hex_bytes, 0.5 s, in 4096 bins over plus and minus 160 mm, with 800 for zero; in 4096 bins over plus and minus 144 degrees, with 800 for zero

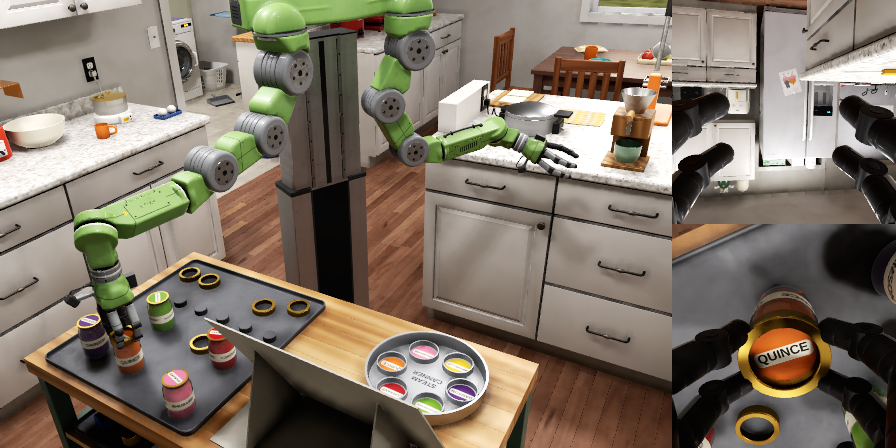R -502 781 1028, 0 100 0, -62 0 78, 40, tips 19 -27 146, 18 28 146, -18 28 145, -18 -28 145. L 693 716 1704, 86 35 -37, 40 0 92, 67, tips 18 42 147, 18 -42 147, -18 -42 147, -18 42 147. Base. Camera 883, -2 46 89, 100 5 0

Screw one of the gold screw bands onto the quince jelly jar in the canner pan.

7F580385F7FF7FFA05CDE80080080080080080080080080080080080080080080080080080076B800800800800800800800800800800800800800800800
